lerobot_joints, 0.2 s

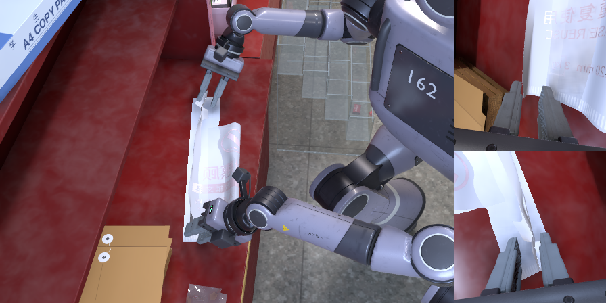R joints -37 26 54 116 68 -73 105, 275 -524 29, 62 9 -78, 59 -70 39, 26. L joints 64 -16 -86 51 48 -39 118, 514 -226 29, 42 -58 -70, -50 50 -71, 24. Torso joints 17. Camera 757 307 968, -34 -54 -77, -80 60 -7
{"right_j1.pos": -36.9, "right_j2.pos": 26.3, "right_j3.pos": 53.7, "right_j4.pos": 116.1, "right_j5.pos": 68.5, "right_j6.pos": -73.0, "right_j7.pos": 104.6, "right_grip.pos": 28, "left_j1.pos": 63.5, "left_j2.pos": -16.0, "left_j3.pos": -86.2, "left_j4.pos": 50.5, "left_j5.pos": 48.2, "left_j6.pos": -38.6, "left_j7.pos": 117.9, "left_grip.pos": 25, "t1.pos": 16.6}

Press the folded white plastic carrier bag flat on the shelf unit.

{"right_j1.pos": -37.0, "right_j2.pos": 26.5, "right_j3.pos": 54.0, "right_j4.pos": 116.3, "right_j5.pos": 68.6, "right_j6.pos": -73.3, "right_j7.pos": 104.8, "right_grip.pos": 28, "left_j1.pos": 63.7, "left_j2.pos": -15.9, "left_j3.pos": -86.1, "left_j4.pos": 50.9, "left_j5.pos": 48.1, "left_j6.pos": -38.9, "left_j7.pos": 118.0, "left_grip.pos": 25, "t1.pos": 16.6}
